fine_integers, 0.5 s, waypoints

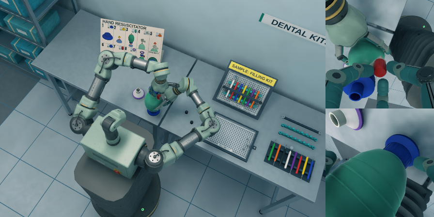R 434 -35 102, -41 57 -71, -49 -79 -35, 131, tips 0 -77 146, 53 33 148, -70 41 147. L 391 -66 277, -1 0 -100, -66 -75 0, 23, tips 0 20 146, 12 -12 145, -21 -6 147. Base. Camera -350 -415 1673, 43 19 -89, 46 -89 4
43422,-3504,10169,-24542,5235,7667,13083,0,-7660,14617,5306,3299,14796,-6998,4113,14652,39099,-6563,27718,-29394,11075,139,2289,0,1993,14621,1171,-1212,14492,-2076,-582,14670,0,0,0

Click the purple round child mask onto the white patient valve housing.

44607,-5250,12213,-24541,5238,7666,14210,0,-8256,14658,7099,4103,14666,-7043,4117,14628,41637,-751,33152,-29718,10108,156,4948,0,3299,14664,2806,-1694,14695,-2840,-1570,14671,4,9,6
